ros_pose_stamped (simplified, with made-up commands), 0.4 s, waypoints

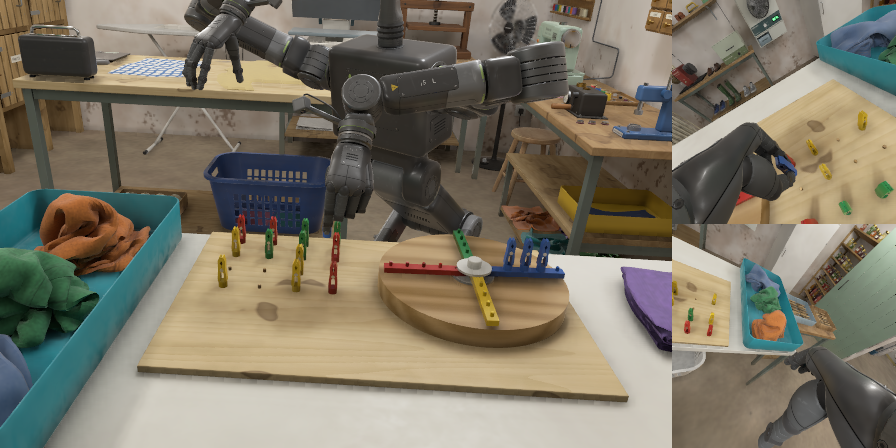R 437 -186 274, 0 0 -100, 100 0 0, 96, tips 15 -12 123, 21 106 124, 4 106 125, -13 107 122, -28 104 102. L 585 250 116, 11 -13 -99, -80 -60 -1, 0, tips 15 -34 124, 17 -54 126, 6 -43 65, -10 -40 58, -22 -41 53. Base. Camera 1253 773 510, -72 -55 -42, -62 78 4
right_pose: {position: {x: 0.4372, y: -0.1860, z: 0.2736}, orientation: {x: -0.707, y: -0.707, z: -0.001, w: 0.001}}
right_gripper: {position: 0.0960}
right_thumb: {thumb_x: 0.0150, thumb_y: -0.0120, thumb_z: 0.1231}
right_index: {index_x: 0.0211, index_y: 0.1056, index_z: 0.1242}
right_middle: {middle_x: 0.0039, middle_y: 0.1063, middle_z: 0.1253}
right_ring: {ring_x: -0.0125, ring_y: 0.1067, ring_z: 0.1216}
right_little: {little_x: -0.0282, little_y: 0.1044, little_z: 0.1022}
left_pose: {position: {x: 0.5848, y: 0.2503, z: 0.1162}, orientation: {x: 0.892, y: -0.443, z: 0.079, w: 0.032}}
left_gripper: {position: 0.0000}
left_thumb: {thumb_x: 0.0147, thumb_y: -0.0343, thumb_z: 0.1241}
left_index: {index_x: 0.0167, index_y: -0.0545, index_z: 0.1262}
left_middle: {middle_x: 0.0064, middle_y: -0.0435, middle_z: 0.0649}
left_ring: {ring_x: -0.0097, ring_y: -0.0405, ring_z: 0.0576}
left_little: {little_x: -0.0216, little_y: -0.0407, little_z: 0.0527}
base: {forward: 0.0000, left: 0.0000, turn_left: 0.000}

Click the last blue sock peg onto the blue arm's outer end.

right_pose: {position: {x: 0.4370, y: -0.1858, z: 0.2732}, orientation: {x: -0.707, y: -0.707, z: 0.000, w: 0.000}}
left_pose: {position: {x: 0.5177, y: 0.3502, z: 0.1371}, orientation: {x: 0.895, y: -0.439, z: 0.079, w: 0.028}}
left_thumb: {thumb_x: 0.0167, thumb_y: -0.0477, thumb_z: 0.1196}
left_index: {index_x: 0.0189, index_y: -0.0397, index_z: 0.1202}
left_middle: {middle_x: 0.0064, middle_y: -0.0449, middle_z: 0.0628}
left_ring: {ring_x: -0.0097, ring_y: -0.0410, ring_z: 0.0570}
left_little: {little_x: -0.0216, little_y: -0.0416, little_z: 0.0509}
